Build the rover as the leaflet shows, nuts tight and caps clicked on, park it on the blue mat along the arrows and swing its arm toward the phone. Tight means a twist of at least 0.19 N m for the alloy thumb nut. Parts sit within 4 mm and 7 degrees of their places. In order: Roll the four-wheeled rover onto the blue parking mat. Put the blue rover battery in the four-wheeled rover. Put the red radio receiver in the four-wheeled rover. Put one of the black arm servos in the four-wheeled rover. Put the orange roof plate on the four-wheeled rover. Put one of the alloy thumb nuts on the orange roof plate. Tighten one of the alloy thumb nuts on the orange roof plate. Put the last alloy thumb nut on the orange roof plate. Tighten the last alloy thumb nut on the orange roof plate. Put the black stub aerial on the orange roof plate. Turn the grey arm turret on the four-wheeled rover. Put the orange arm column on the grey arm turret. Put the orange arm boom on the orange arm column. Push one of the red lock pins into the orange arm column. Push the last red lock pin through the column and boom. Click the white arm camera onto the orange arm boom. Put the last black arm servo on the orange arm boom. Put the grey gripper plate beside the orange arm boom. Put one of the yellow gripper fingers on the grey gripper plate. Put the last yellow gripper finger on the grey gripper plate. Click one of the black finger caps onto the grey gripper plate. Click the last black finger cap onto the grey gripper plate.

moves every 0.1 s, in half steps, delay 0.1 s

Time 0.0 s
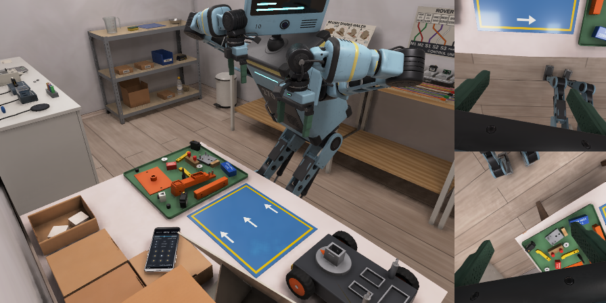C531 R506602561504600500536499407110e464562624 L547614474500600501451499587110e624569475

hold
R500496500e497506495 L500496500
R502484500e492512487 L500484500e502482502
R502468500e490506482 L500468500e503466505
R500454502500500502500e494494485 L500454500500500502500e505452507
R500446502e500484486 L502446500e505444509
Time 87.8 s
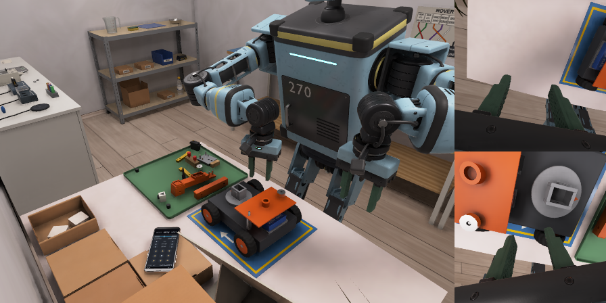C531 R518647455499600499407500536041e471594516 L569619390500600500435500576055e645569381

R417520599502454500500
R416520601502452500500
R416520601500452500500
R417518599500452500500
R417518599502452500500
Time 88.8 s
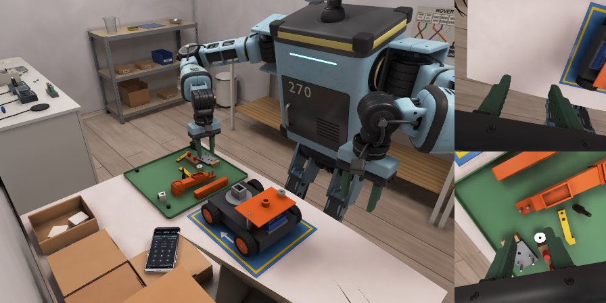C531 R471658510500600500415500447041e463585586 L569619391500600500435500576055e645569381

R478542523500478502500
R493548507502486502500
R498544500e496510487
R500526500500498500500
R500508500
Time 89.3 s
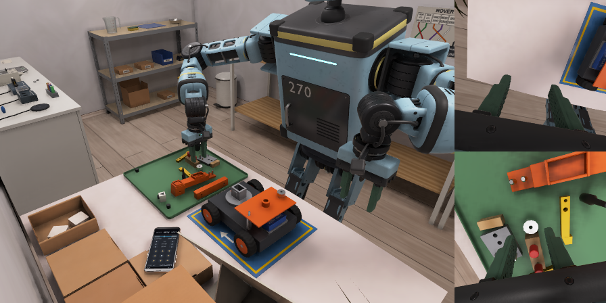C531 R467668515499600500424500435041e464587587 L569619390500600500435500576055e645569381

hold
hold
R503516496
R503534494500502502500
R500542498
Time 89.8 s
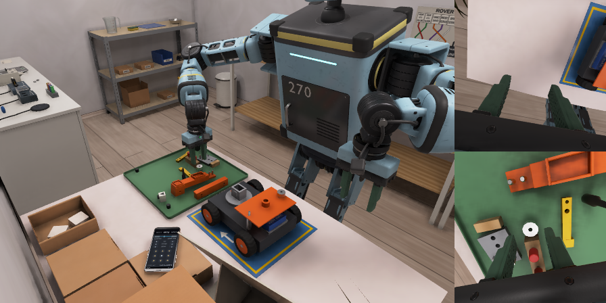C531 R467672515499600500424499435041e463589586 L569619390500600500435500576055e645569381

R498536500
R500522500
hold
hold
R500500500500500500460
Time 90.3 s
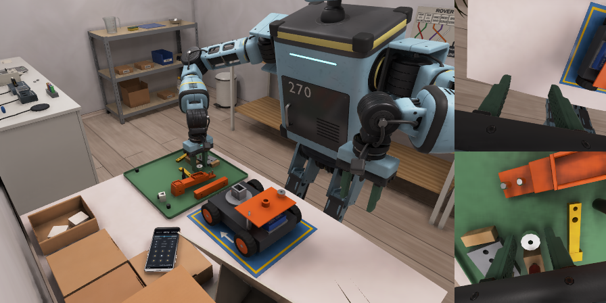C531 R467678514499600500424499435041e463591584 L569619390500600500435500576055e645569381

hold
hold
hold
hold
hold
R500480498
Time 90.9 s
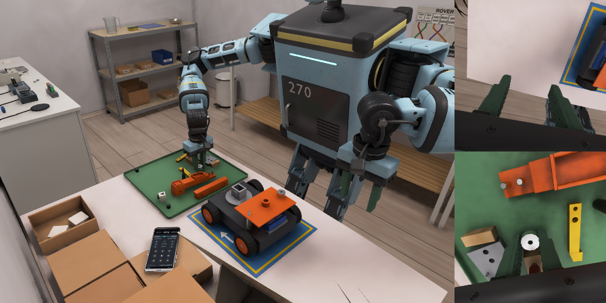C531 R467678514499600500424499435023e463591584 L569619390500600500435500576055e645569381

R503460494500496500500
R510448475500486500500
R519448452500476500500
R531448426502462500500
R538448407502452500500e475492409
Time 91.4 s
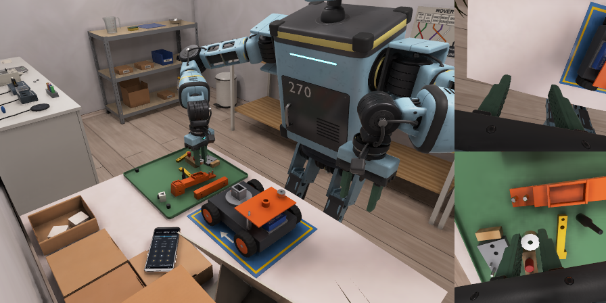C531 R471665505498600500436499423023e461588578 L569619391500600500435500576055e645569381

R541446399500448500500e477488397
R544446397500448498500e485486395
R544446397500448498500
R544444397500448500500
R544450397500448500500
